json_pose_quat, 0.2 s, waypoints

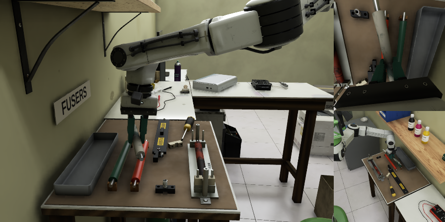R 834 166 88, 9 7 -99, 96 26 10, 22. Base. Camera 698 876 398, 7 -95 -31, -100 -7 0
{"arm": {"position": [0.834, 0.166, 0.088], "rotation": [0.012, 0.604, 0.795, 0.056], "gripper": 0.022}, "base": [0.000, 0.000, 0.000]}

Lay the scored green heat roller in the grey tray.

{"arm": {"position": [0.889, 0.165, 0.088], "rotation": [0.041, 0.636, 0.767, 0.068], "gripper": 0.000}}
